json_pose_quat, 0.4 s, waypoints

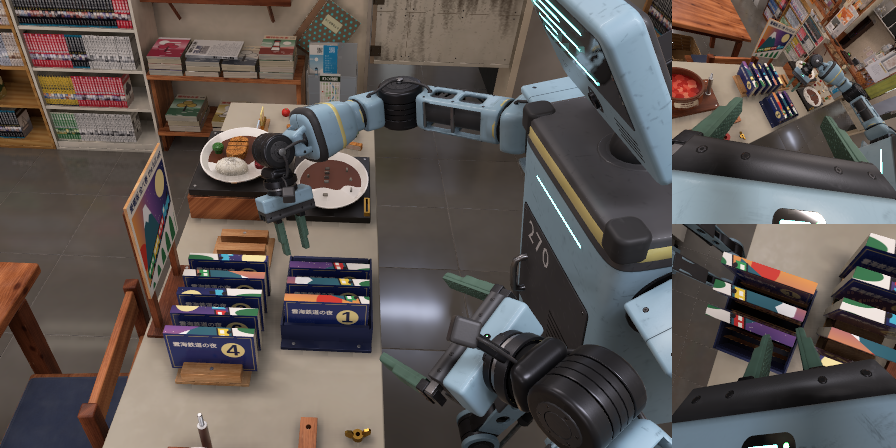R 503 -266 169, -18 38 -91, 90 43 0, 33. L 361 214 478, 45 -79 -42, -68 -60 41, 110. Base. Camera 506 628 977, -7 -76 -64, -100 8 2
{"right": {"position": [0.503, -0.266, 0.169], "rotation": [0.182, -0.521, -0.826, -0.114], "gripper": 0.033}, "left": {"position": [0.361, 0.214, 0.478], "rotation": [0.371, 0.807, -0.245, 0.389], "gripper": 0.110}, "base": [0.000, 0.000, 0.000]}

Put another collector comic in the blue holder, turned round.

{"right": {"position": [0.565, -0.276, 0.168], "rotation": [0.116, -0.818, -0.536, -0.176]}, "left": {"position": [0.360, 0.215, 0.478]}}
